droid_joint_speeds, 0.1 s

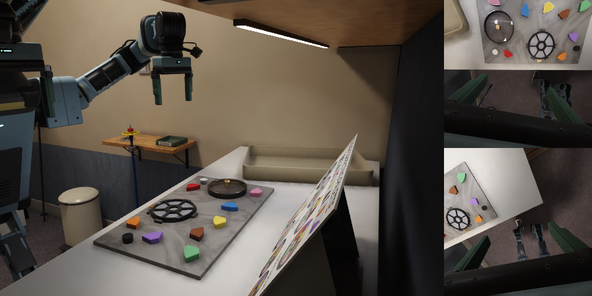R joints 154 5 -89 76 -59 101 -106, 465 27 1119, 0 0 -100, 0 -100 0, 110. L joints 36 116 16 103 120 -103 19, 382 477 1101, 0 0 -100, 0 -100 0, 110. Torso joints 341. Base. Camera 1086 -156 1200, -61 74 -26, 77 63 -1

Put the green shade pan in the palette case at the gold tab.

[0.01, 0.00, 0.01, 0.03, 0.01, 0.00, 0.02, 0.00, 0.05, -0.02, -0.02, 0.02, -0.01, -0.02, 0.01, 0.00, 0.000, 0.151, -0.058, 0.01]
